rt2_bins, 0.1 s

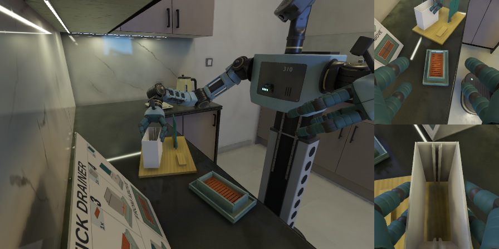R 604 -191 114, 38 64 -67, 86 -52 0, 52, tips 19 -33 131, 19 35 131, -19 35 131, -19 -33 131. L 475 294 320, 14 -81 -57, -99 -17 0, 66, tips 19 41 131, 19 -41 131, -19 -41 131, -19 41 131. Base. Camera 861 458 437, -51 -78 -36, -84 54 1

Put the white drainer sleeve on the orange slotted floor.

0 126 133 134 128 128 133 171 128 128 128 128 128 128 128 128 128 128 128 128 128 128 128 128 128 128 102 128 128 128 128 128 128 128 128 128 128 128 128 128 128 128
